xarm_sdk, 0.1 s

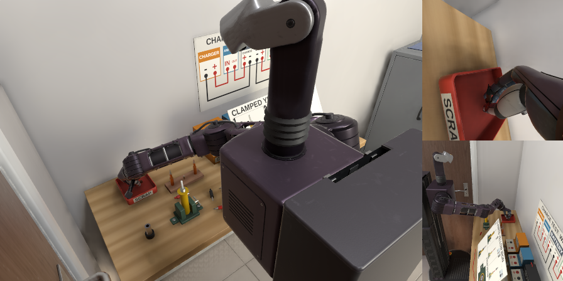R 571 159 25, 23 -36 -90, 84 54 0, 5, tips 11 30 105, 20 47 106, 5 48 105, -8 35 49, -18 34 44. Base. Camera -189 265 697, 71 -40 -58, -52 -85 -6
arm.set_servo_cartesian([570.7, 159.2, 25.3, 180.0, 25.3, 122.7])
arm.set_gripper_position(52)
arm.move_thumb(11.4, 29.7, 104.9)
arm.move_index(20.1, 46.9, 105.7)
arm.move_middle(4.7, 47.5, 104.9)
arm.move_ring(-8.2, 35.2, 48.5)
arm.move_little(-18.1, 34.3, 44.3)
base.move(0.0, 0.0, 0.0)

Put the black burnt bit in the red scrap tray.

arm.set_servo_cartesian([571.5, 159.0, 25.9, 180.0, 25.3, 123.2])
arm.set_gripper_position(72)
arm.move_thumb(11.4, 27.7, 104.9)
arm.move_index(20.1, 48.9, 105.7)
arm.move_middle(4.7, 49.5, 104.9)
arm.move_ring(-8.2, 35.3, 48.3)
arm.move_little(-17.9, 34.1, 44.5)
base.move(0.1, 0.1, 0.0)
